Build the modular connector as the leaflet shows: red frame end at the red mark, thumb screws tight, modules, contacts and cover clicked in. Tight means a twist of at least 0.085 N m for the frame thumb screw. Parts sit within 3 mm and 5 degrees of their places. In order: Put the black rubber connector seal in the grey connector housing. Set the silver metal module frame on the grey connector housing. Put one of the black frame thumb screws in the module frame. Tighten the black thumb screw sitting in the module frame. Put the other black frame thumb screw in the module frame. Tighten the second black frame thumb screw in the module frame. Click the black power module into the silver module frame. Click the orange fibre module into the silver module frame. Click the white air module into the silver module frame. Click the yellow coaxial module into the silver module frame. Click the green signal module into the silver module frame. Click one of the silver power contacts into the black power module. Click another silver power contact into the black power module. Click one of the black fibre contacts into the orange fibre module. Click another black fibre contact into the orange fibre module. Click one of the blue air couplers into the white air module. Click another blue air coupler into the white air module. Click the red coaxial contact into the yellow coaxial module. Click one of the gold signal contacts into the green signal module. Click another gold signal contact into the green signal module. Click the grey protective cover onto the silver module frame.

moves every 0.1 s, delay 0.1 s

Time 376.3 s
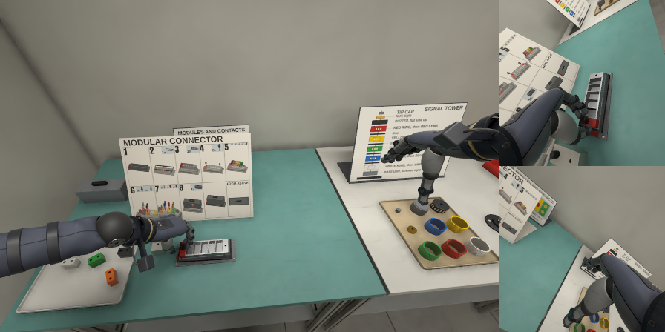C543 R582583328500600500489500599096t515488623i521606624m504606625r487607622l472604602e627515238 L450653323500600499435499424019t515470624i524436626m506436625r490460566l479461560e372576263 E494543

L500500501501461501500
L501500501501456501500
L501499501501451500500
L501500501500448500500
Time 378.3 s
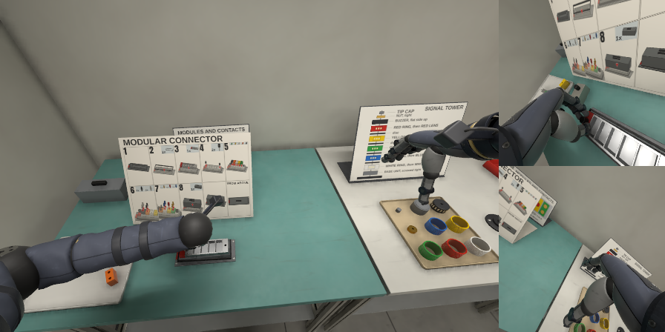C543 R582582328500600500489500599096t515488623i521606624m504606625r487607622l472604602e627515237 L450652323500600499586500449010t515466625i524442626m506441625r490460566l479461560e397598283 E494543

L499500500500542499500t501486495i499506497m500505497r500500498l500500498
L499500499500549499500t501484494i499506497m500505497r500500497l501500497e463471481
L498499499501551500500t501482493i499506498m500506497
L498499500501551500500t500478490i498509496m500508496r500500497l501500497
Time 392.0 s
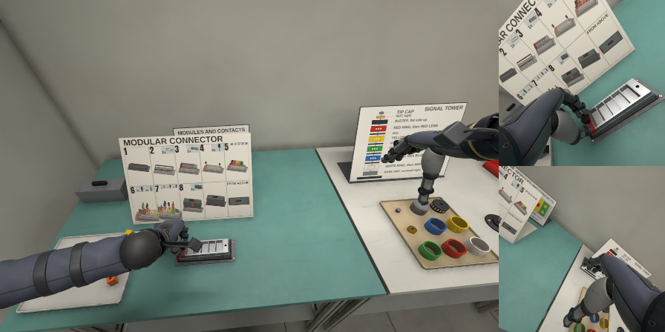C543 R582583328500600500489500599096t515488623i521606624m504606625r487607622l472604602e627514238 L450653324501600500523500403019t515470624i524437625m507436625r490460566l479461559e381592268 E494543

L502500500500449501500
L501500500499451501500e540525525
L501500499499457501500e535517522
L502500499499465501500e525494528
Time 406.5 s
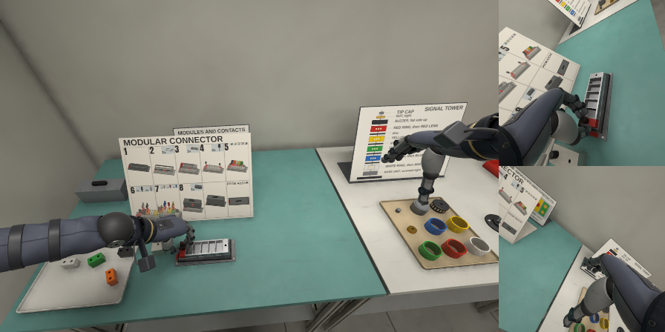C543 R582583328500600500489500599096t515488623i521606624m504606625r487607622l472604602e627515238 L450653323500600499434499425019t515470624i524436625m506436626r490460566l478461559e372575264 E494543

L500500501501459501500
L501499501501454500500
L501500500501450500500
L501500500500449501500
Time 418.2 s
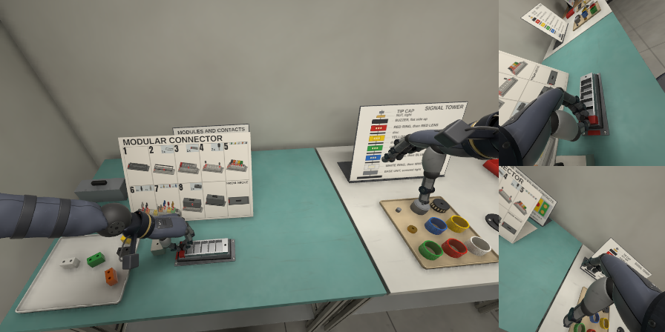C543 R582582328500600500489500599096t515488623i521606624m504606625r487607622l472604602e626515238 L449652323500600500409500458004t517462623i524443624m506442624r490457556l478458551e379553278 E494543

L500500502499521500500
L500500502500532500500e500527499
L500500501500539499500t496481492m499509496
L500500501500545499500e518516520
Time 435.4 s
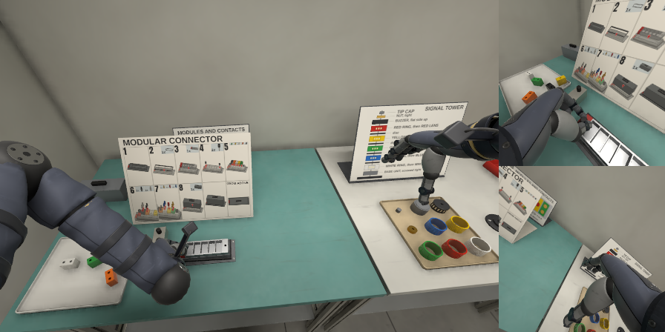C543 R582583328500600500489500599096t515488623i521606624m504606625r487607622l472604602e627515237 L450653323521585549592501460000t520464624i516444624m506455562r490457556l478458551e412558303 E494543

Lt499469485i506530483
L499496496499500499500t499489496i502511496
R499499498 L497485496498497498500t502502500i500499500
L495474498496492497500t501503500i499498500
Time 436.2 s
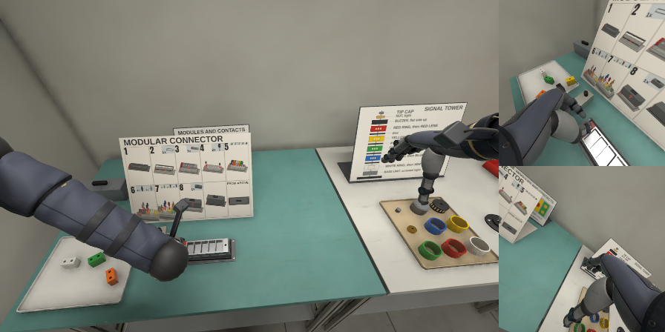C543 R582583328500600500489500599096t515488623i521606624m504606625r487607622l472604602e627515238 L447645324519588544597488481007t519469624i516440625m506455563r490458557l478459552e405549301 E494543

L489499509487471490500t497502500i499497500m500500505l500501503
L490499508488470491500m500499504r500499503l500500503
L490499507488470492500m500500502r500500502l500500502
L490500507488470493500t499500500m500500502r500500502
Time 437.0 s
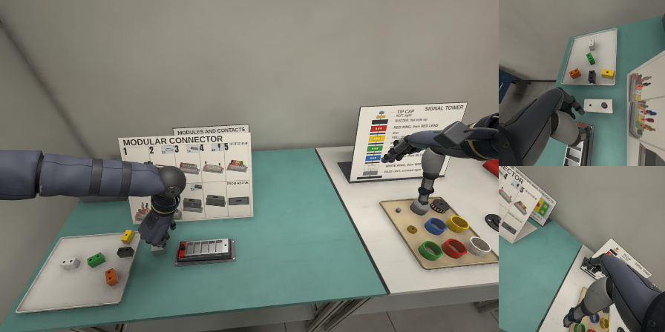C543 R582583328500600500489500599096t515488623i521606624m504606625r487607622l472604602e627515237 L438644330510597524563475573015t515474625i515433625m506456573r490460566l478460559e397554295 E494543

L490502508490469497500l500501501e501512501
L490503508491468497500e502509502
L490503508492468498500e502512502
L490504508492469499500e501514500
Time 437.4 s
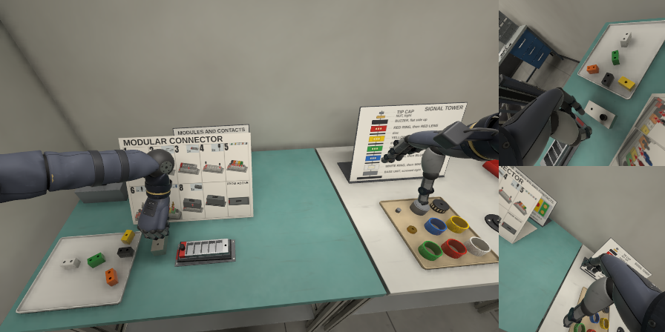C543 R582583328500600500489500599096t515488623i521606624m504606625r487607622l472604602e627515237 L433646334506599514521485597015t515474625i515433625m507456574r490460566l478461560e398559296 E494543

L490504508492469500500e501514499
L491504507493469501500e502512501
L492504506494473502500e501511500
L494503505495478501500e500509499
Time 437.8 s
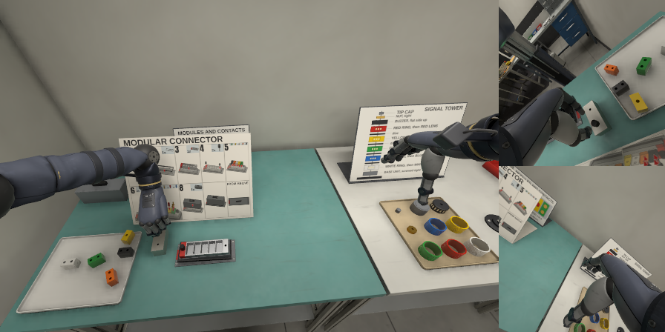C543 R582583328500600500489500599096t515488623i521606624m504606625r487607622l472604602e627515238 L429647337501600504475497597015t515474625i515433625m507456574r490460566l478461560e399565296 E494543

L496502503497486501500e500505499
L498501502499493501500
hold
hold
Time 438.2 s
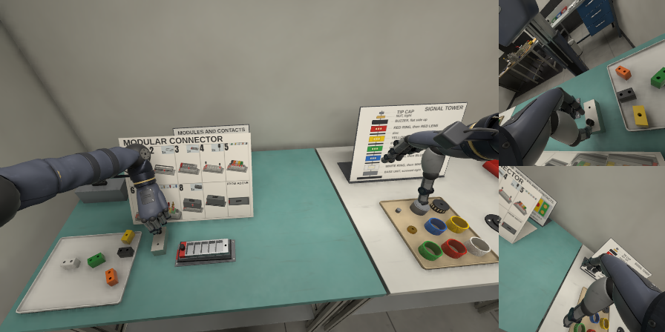C543 R582583328500600500489500599096t515488623i521606624m504606625r487607622l472604602e627515238 L428648338500600500458500591015t515474625i515433625m507456574r490460566l478461560e399566296 E494543

hold
hold
Lt500501500i500498500m500500501
Lt500509502i500488502m499499511
Lt500522502i502476502m498487534
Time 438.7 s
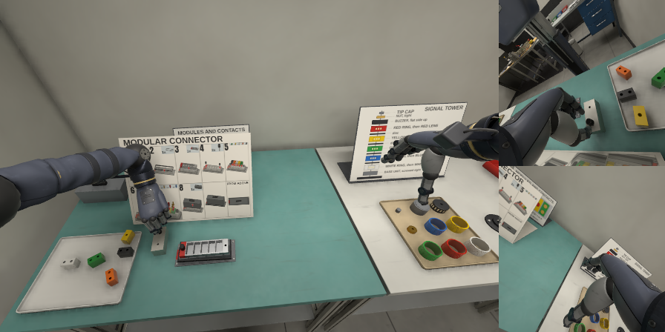C543 R582583328500600500489500599096t515488623i521606624m504606625r487607622l472604602e627515238 L428648338500600500458500591019t515477625i515428626m506457577r490460566l478461560e399566296 E494543

Lt500531499i506470499m498459546
Lt500528496i506477497m500447536
Li506486497m502454515
Lm502474502
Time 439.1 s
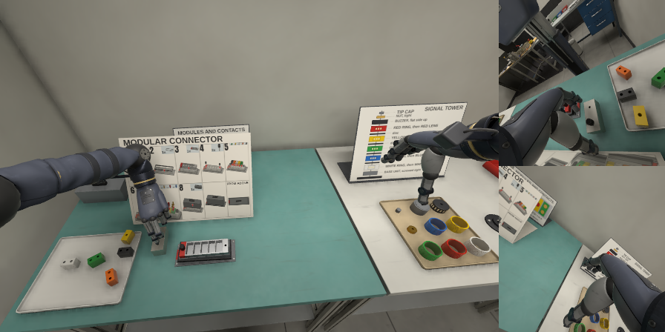C543 R582583328500600500489500599096t515488623i521606624m504606625r487607622l472604602e627515238 L427648338500600500458500591094t515510623i522396625m505404626r490460566l478461560e399566296 E494543

hold
hold
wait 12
Lt500488502i500509501m500506500
L499501500t500482502i500516501m500512500
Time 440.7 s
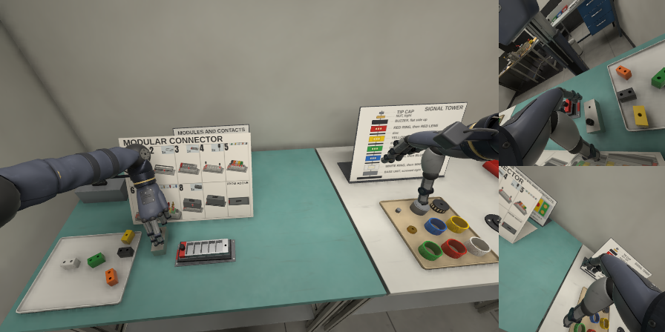C543 R582583328500600500489500599096t515488623i521606624m504606625r487607622l472604602e627515238 L428648338500600500458500591096t515512623i523395624m506394625r490460566l478461560e399566296 E494543

L499502500t500484501i500514500m500512500
L500503499t500488500i500512500m500512500
L500503500t500487500i500513500m500512500
L500502500500499500500t500485500i500513500m500512500
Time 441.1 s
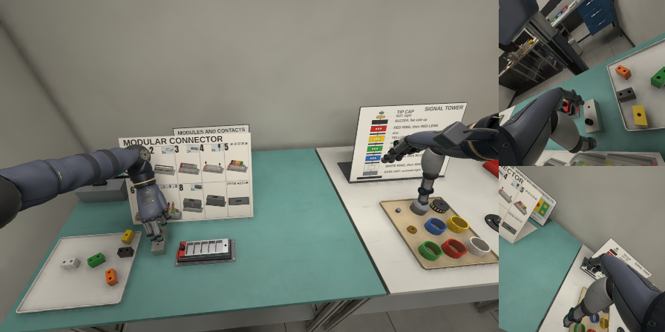C543 R582583328500600500489500599096t515488623i521606624m504606625r487607622l472604602e627515238 L427649338500600500458500591065t515491624i523414625m506410625r490460566l478461560e399567296 E494543

L500500500500494500500t500487500i500512500m500512500
L500499500500488500500t500490500i500512500m500512500
L500500500500485500500t500493500i500505500m500512500
L500500499500486500500t500498500i500505500m500507500
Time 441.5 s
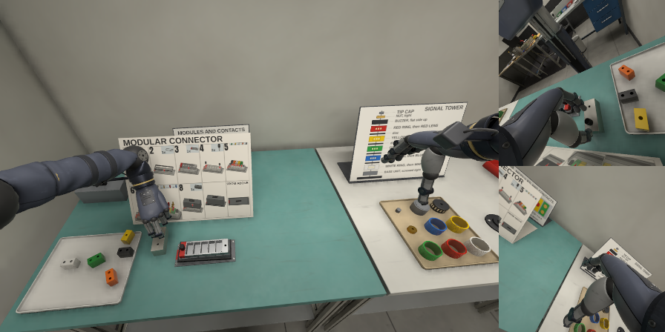C543 R582583328500600500489500599096t515488623i521606624m504606625r487607622l472604602e627515238 L427650338500600500447500585033t515476625i523431625m506426625r490460566l478461560e397568294 E494543

L500504499500489500500t500498500m500505500
L500508500501493500500t500497499m500502499
L500511500t501487497i500506499m500506498r500499498l501499498e501503501
L500510500t500499500i501500500m500502500r500500501l501500500
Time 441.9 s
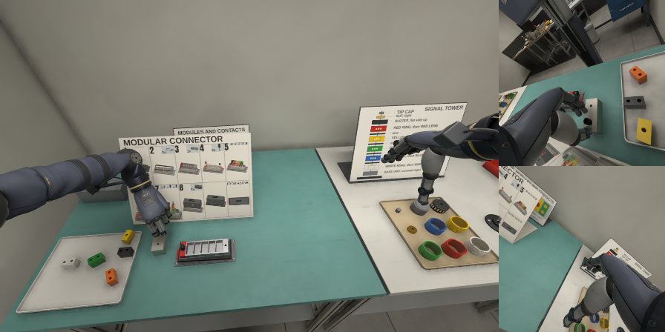C543 R582583328500600500489500599096t515488623i521606624m504606625r487607622l472604602e627515238 L427652338499600500436500577024t515472624i523434625m506432625r490460566l478461560e395569293 E494543

L501506500t500503501i500499500m500500501r500500501
Ll500500501
L500500500i500499500
hold
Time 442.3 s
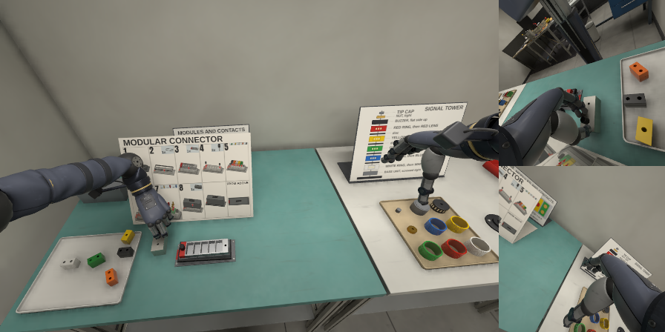C543 R582583328500600500489500599096t515488623i521606624m504606625r487607622l472604602e627515238 L428654338499600500436499577023t515472624i524434625m506434625r490460566l479461560e396569293 E494543

Lt500495500i500504500m500504500
Lm500505500
Lt500495500i500505500m500505500
Lt500495500i500505500m500505500
Lt500496500i500505500m500505500
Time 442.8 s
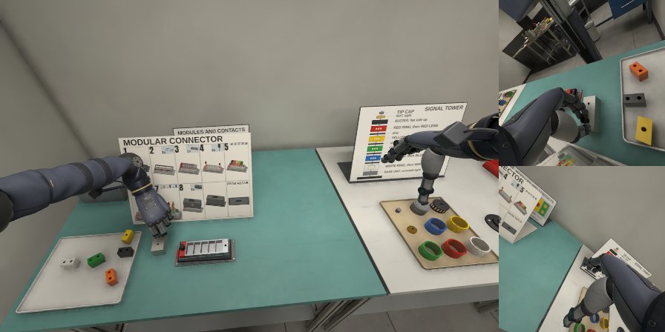C543 R582583328500600500489500599096t515488623i521606624m504606625r487607622l472604602e627515238 L428654338499600500436499577013t515467624i524439625m506439625r490460566l479461560e396569293 E494543

Lt500495500i500505500m500505500
Lt500500499i500505500
Lt500494498i499502499m500502498r500500499l500500499
Lt501488496i499503498m500504497r500500497l500500497
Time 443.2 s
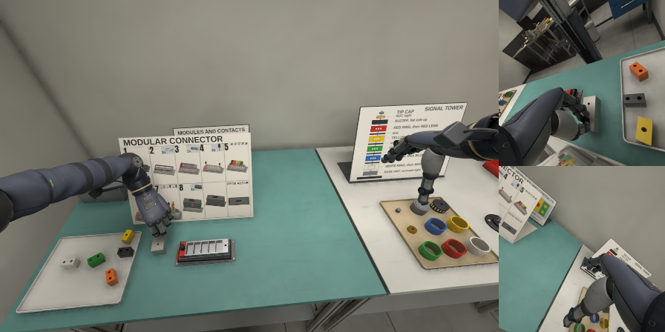C543 R582583328500600500489500599096t515488623i521606624m504606625r487607622l472604602e627515238 L428654338500600500436499577008t515466625i524444626m506443626r490460566l479461560e396569293 E494543

Lt502483495i499505498m500506497l501500497
Lt502485495i499506498r500500497
L500496499i498507497m499507497r500500497l501499497
L500492500t501487495
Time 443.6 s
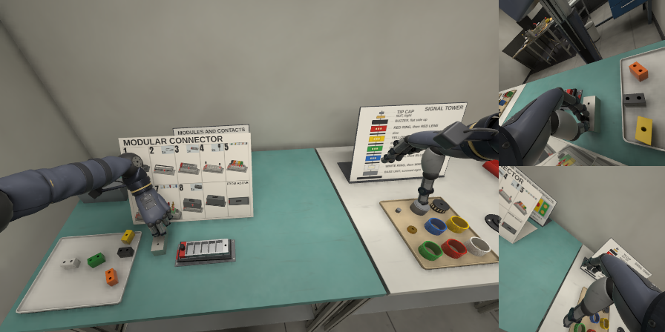C543 R582583328500600500489500599096t515488623i521606624m504606625r487607622l472604602e627515238 L428654338499600500436499577005t515463624i524443625m507442625r490460563l479461557e395569293 E494543

L500487500r500500497l500500498
L500484500r500499497l500500498
L500484500
L500487500r500499498l500499498
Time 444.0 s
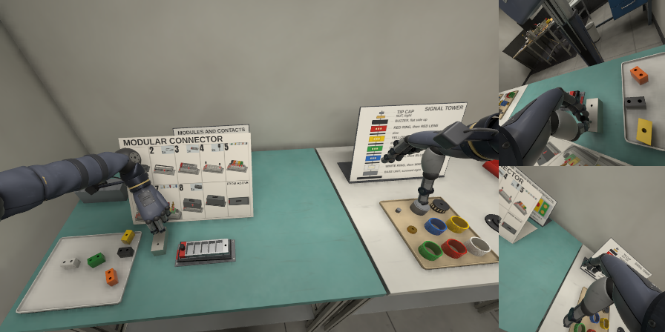C543 R582583328500600500489500599096t515488623i521606624m504606625r487607622l472604602e627515238 L428648338500600501436499577005t515463624i523443625m506443625r490460559l479460553e394566292 E494543

L500492500
L500496499499500499500
Lr500499499l500499499
L500500500500500500500
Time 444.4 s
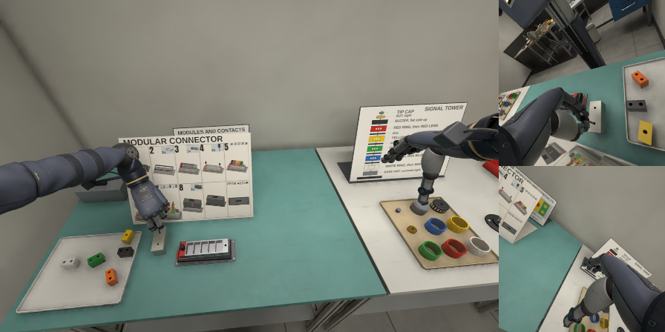C543 R582583328500600500489500599096t515488623i521606624m504606625r487607622l472604602e627515238 L428645337500600500436500577005t515463624i523443625m506443625r490459557l478459552e393565292 E494543

hold
Lr499499499
L501497500500498500500
L507483498500491500500e492487495
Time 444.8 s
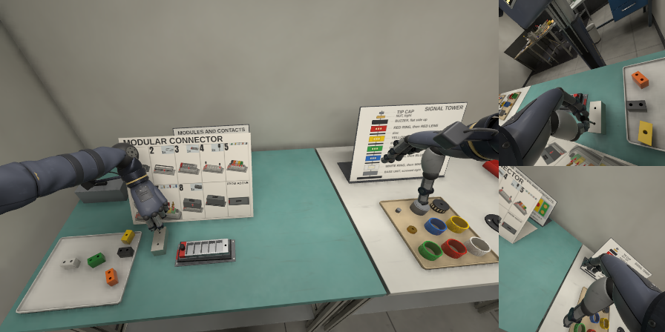C543 R582583328500600500489500599096t515488623i521606624m504606625r487607622l472604602e627515238 L428645337500600500436500577005t515463624i523443625m506443625r490458556l478458551e393565292 E494543

L515467496500483500500e484478488
L523458494501474499500e477477481
L528457493501468499500e476475476
L532461492500466499500
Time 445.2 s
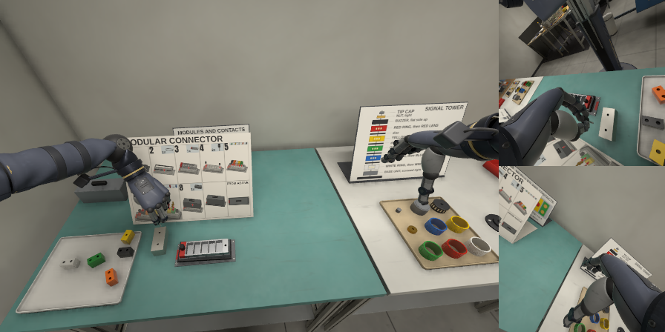C543 R582583328500600500489500599096t515488623i521606624m504606625r487607622l472604602e627515238 L435632336500600501416500554005t515463624i523443625m506443625r490458556l478458551e384555285 E494543

L536468491500465499500
L539478491500467498500e488482483
L540489491500469498500t500488496e496483492
L541500491500469499500e503479499
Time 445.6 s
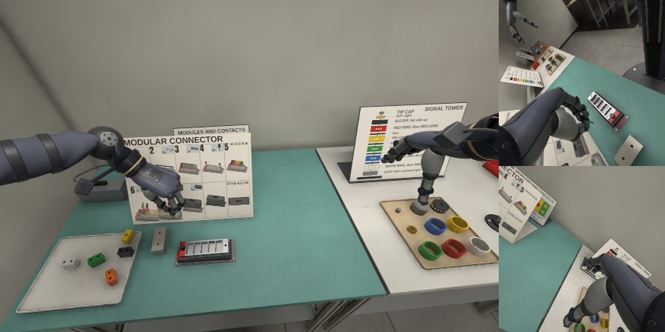C543 R582583328500600500489500599096t515488623i521606624m504606625r487607622l472604602e627515238 L451619332501600501400501508005t515463624i523443625m506443625r490458556l478458551e380546278 E494543

L540506491501470499500
L529508493501478499500
L516507496500488499500
L508508498500492499500
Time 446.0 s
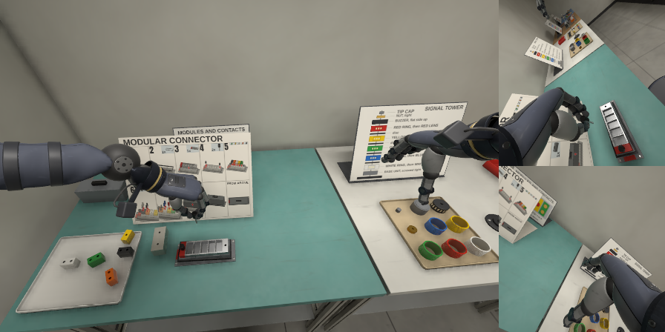C543 R582583328500600500489500599096t515488623i521606624m504606625r487607622l472604602e627515238 L465621329501600502404501471005t515463624i523443625m506443625r490458556l478458551e384538281 E494543

L507508499501493499500
L507507498501493500500
L508507498500493500500
L508506498500493500500
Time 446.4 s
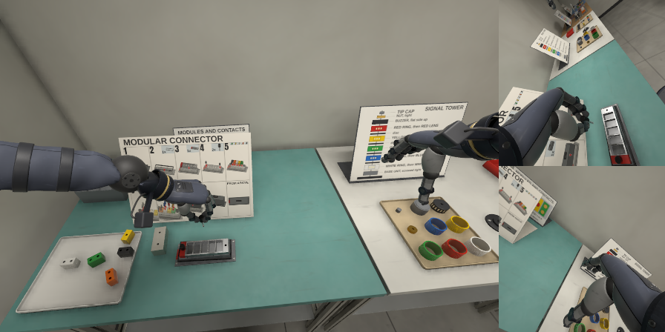C543 R582582328500600500489500599096t515488623i521606624m504606625r487607622l472604602e627515238 L468624328502600502408502461005t515463624i523443625m506443625r490458556l478458551e391531285 E494543

L506507498500493500500e519483509
L506507498500493500500e510496507
L511512495499491500500e494525506
L514517496500486499500
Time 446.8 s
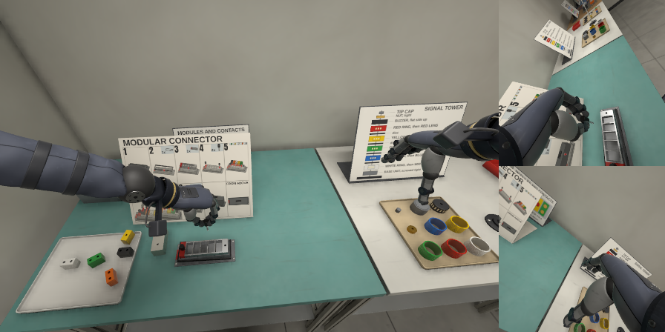C543 R582583328500600500489500599096t515488623i521606624m504606625r487607622l472604602e627515238 L471628327501600502412502452005t515463624i523443625m506442625r490458556l478458551e394531288 E494543

L514520498501481499500
L514521499501480499500
L515523498501483499500
L513525498501485499500
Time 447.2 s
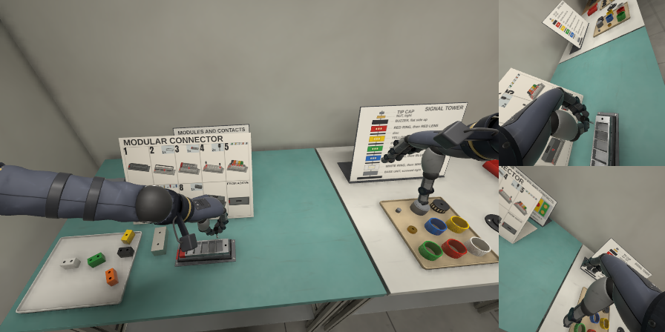C543 R582583328500600500489500599096t515488623i521606624m504606625r487607622l472604602e627514238 L478637326502600502428503431005t515463624i523443625m506443625r490458556l478458551e390556290 E494543

L509520498501490499500
L505512499501495500500
L501505500500498500500
hold
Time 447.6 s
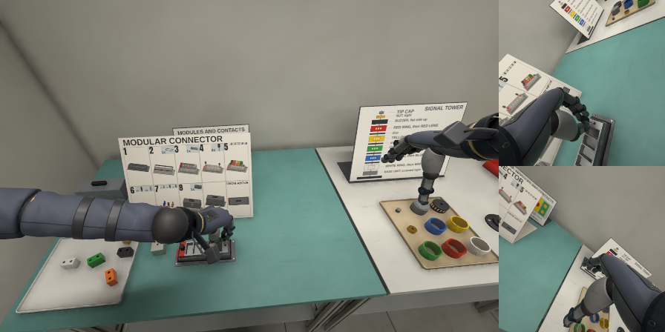C543 R582583328500600500489500599096t515488623i521606624m504606625r487607622l472604602e627514238 L481644325502600503437504422005t515463624i523443625m506443625r490458556l478458551e392565291 E494543

hold
L501501499501500500500
L501502499
L500504500
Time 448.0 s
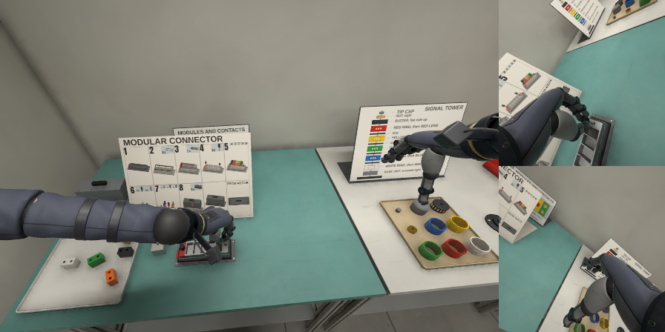C543 R582583328500600500489500599096t515488623i521606624m504606625r487607622l472604602e627514238 L482644325502600504437504422005t515463624i523443625m506443625r490458556l478458551e392566291 E494543

L500505500
hold
L500501500
hold
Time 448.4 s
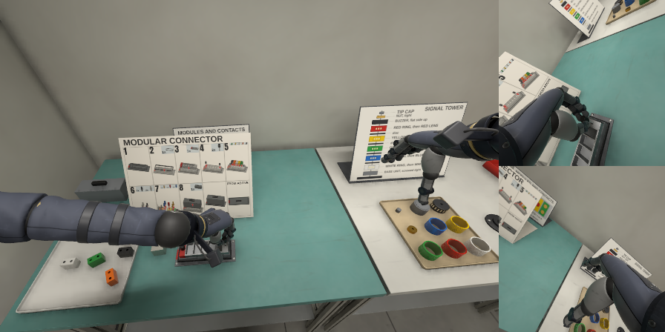C543 R582583328500600500489500599096t515488623i521606624m504606625r487607622l472604602e627514238 L482646325502600504437504422005t515463624i523443625m506443625r490458556l478458551e392567291 E494543

hold
hold
L500507500499500500500
L500512501
L500512500499500500500
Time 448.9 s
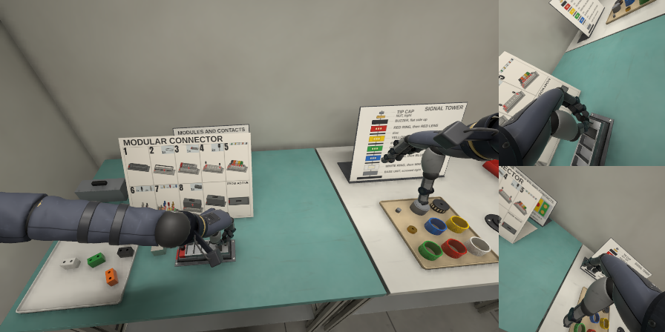C543 R582583328500600500489500599096t515488623i521606624m504606625r487607622l472604602e627515238 L482648326502600503437504422005t515463624i523443625m506443625r490458556l478458551e392569291 E494543

L500508500
L500506500
L500505500
L500504500
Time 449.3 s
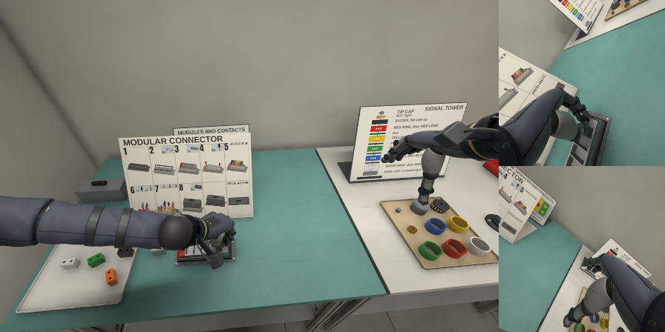C543 R582583328500600500489500599096t515488623i521606624m504606625r487607622l472604602e627514238 L482651326502600502437503422005t515463624i523443625m506443625r490458556l478458551e393571291 E494543

hold
hold
Le498506497
Le494520490
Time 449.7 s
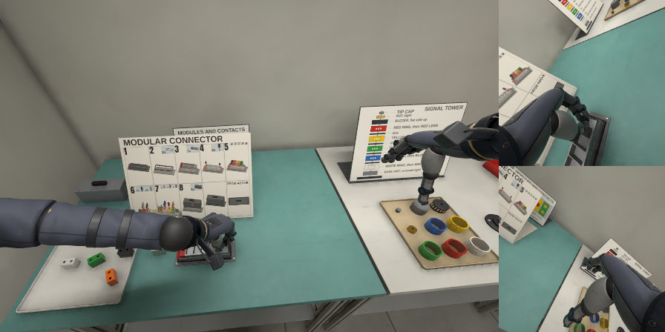C543 R582583328500600500489500599096t515488623i521606624m504606625r487607622l472604602e627514238 L482652326502600503437503422005t514463624i523443625m506443625r490458556l478458551e393572291 E494543

Le492530484
Le494532483
Le496532482
Le498533481
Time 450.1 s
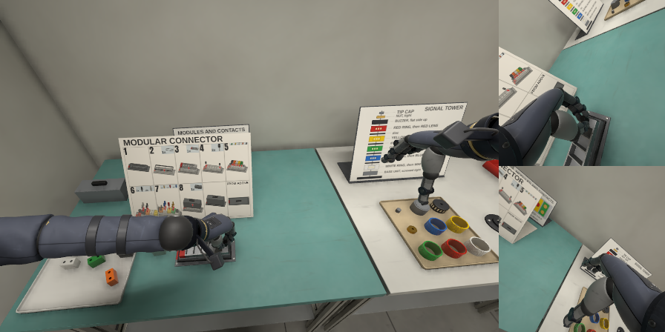C543 R582583328500600500489500599096t515488623i521606624m504606625r487607622l472604602e627514238 L482652326502600502437503422005t514463624i523443625m506443625r490458556l478458551e390585284 E494543

Le500533481
Le502532481
Le505532480
Le507532480
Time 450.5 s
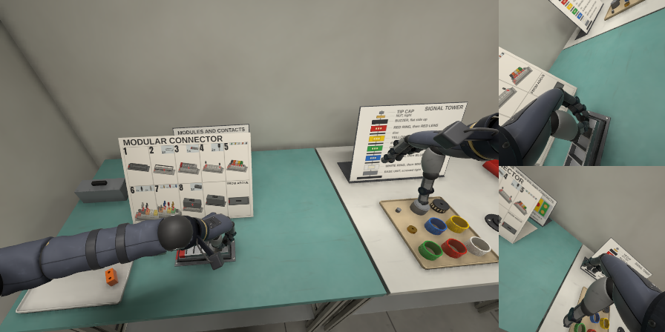C543 R582583328500600500489500599096t515488623i521606624m504606625r487607622l472604602e627514238 L482652326502600502437503422005t514463624i523443625m506443625r490458556l478458551e390598275 E494543

Le509532479
Le512531479
Lt502488496m500508496e515531479
Le517530479
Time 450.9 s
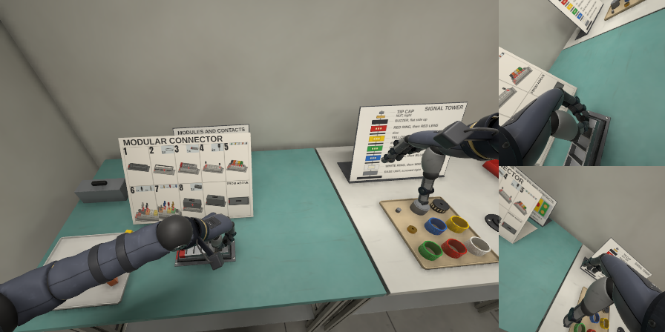C543 R582583328500600500489500599096t515488623i521606624m504606625r487607622l472604602e627515238 L482652326502600502437503422005t514463624i523443625m506443625r490458556l478458551e395612266 E494543

Le513521485
hold
hold
L500500501499508502500
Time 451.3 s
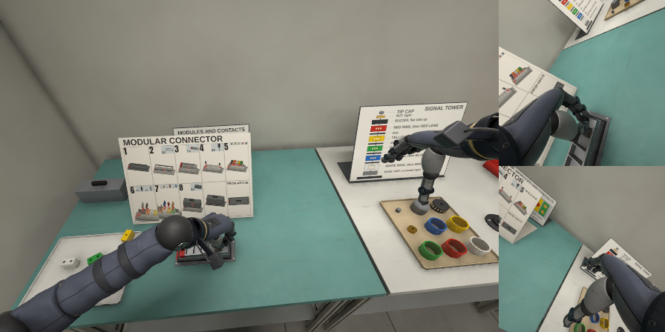C543 R582583328500600500489500599096t515488623i521606624m504606625r487607622l472604602e627514238 L482652326502600502437503422005t515463624i523443625m506443625r490458556l478458551e398617263 E494543

L500500502498518503500
L500500502498532502500
L500500501499543500500
L500500500500549499500e496468531
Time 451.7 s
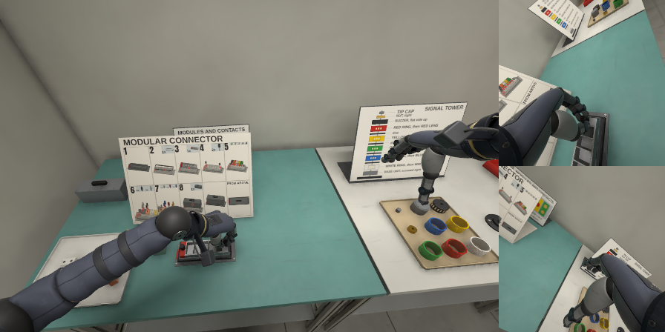C543 R582583328500600500489500599096t515488623i521606624m504606625r487607622l472604602e627514238 L482652326499600500414499448005t516463624i523443625m506444624r490458556l478458551e396609271 E494543

L500500501500552499500t500487496m500506498e503466536
L500501501500553500500
L500501501500554500500
L500501500500555500500
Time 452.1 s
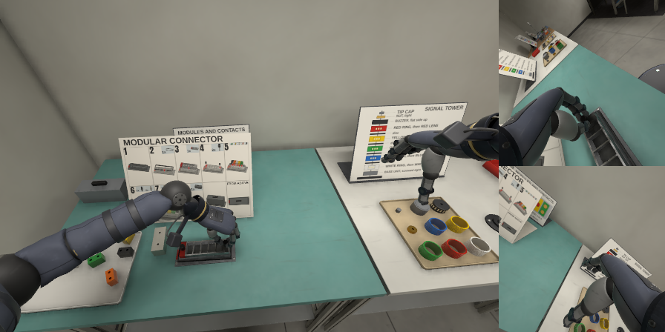C543 R582583328500600500489500599096t515488623i521606624m504606625r487607622l472604602e627514238 L481652327500600500402500522005t516463624i524442625m506444625r490458556l478458551e402599285 E494543

L501501500500556500500
L501501500499556500500
L500501499500555501500e544485527
L500501499500555501500
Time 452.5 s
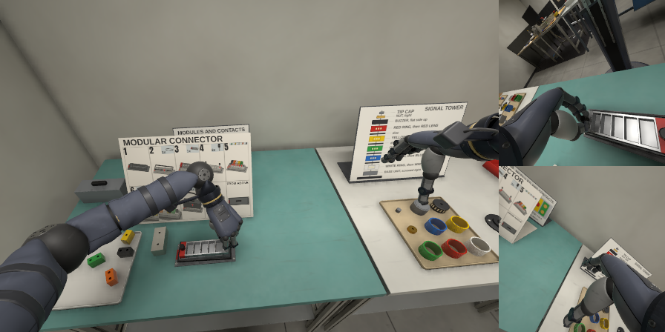C543 R582583328500600500489500599096t515488623i521606624m504606625r487607622l472604602e627514238 L482652327501600500450500586005t516463624i523442625m506444625r490458556l478458551e419594297 E494543

L500501499500555501500t499487495m500505497e539477521
L500501499500550500500e532472519
L500501500500543500500
L499500500500528501500
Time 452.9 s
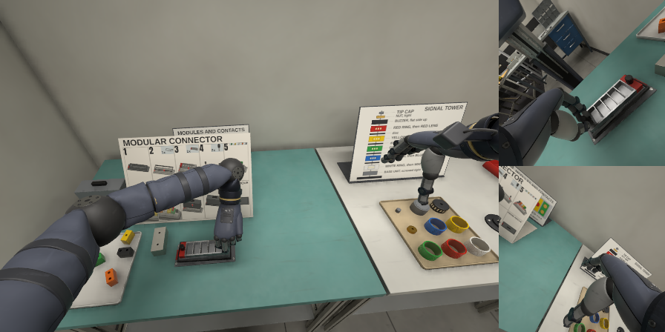C543 R582583328500600500489500599096t515488623i521606624m504606625r487607622l472604602e627514238 L482652327501600500524500597005t515463624i523443625m506444625r490458556l478458551e433585305 E494543

L499500499500512501500t499489496i499506498m500504498
Lt499490497i499505499e501496502
Lt499488496i499506498
Lt500486496m500505498
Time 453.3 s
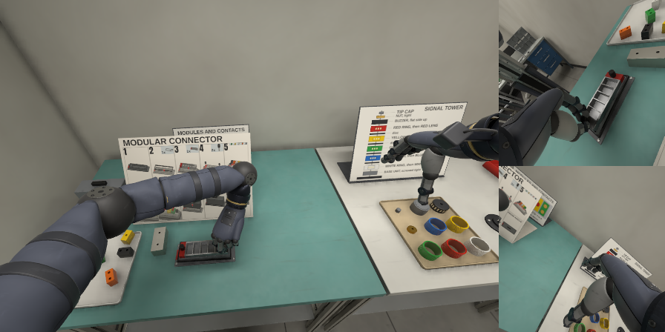C543 R582583328500600500489500599096t515488623i521606624m504606625r487607622l472604602e627515237 L482652327500600500541500591005t514464624i523443625m506444624r490458556l478458551e435583306 E494543

Lt500487496m500504498
Lt500494498i500502499m500502499
L499501500500498500500t500501500i500499500m500499500
L499501500500495500500t500502500i500498500m500498500
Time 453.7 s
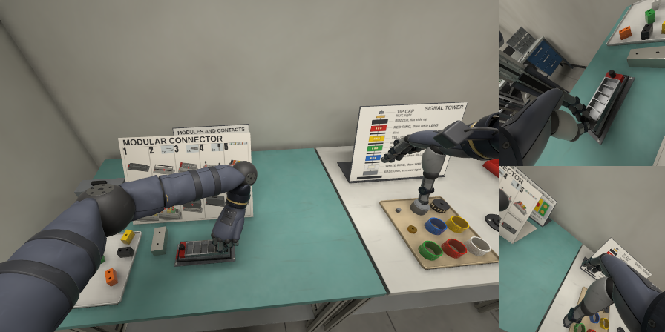C543 R582583328500600500489500599096t515488623i521606624m504606625r487607622l472604602e627514237 L482652327499600500541500591006t514464624i524443625m506444625r490458556l478458551e435583306 E494543

L500500500500491499500t500503500i500497500m500497500
L500500500501478499500t500504500i500496500m500496500
L499500500501461500500i500496500m500495500r500502502l500501501
L499500500500451500500t501503500i500496501r500502506l500501503e468509490
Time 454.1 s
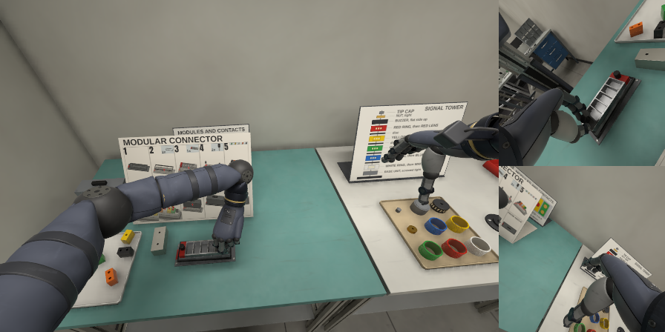C543 R582583328500600500489500599096t515488623i521606624m504606625r487607622l472604602e627514238 L482652327500600501517500598014t514468624i524439625m506440625r490458556l478458551e429586304 E494543

L499500500500449499500t501501500m501498501l500501503
L499500499500449499500m501499501l501501506
L500500499500449499500r500500502e456508479
L500499500500449499500r500500502l501501504
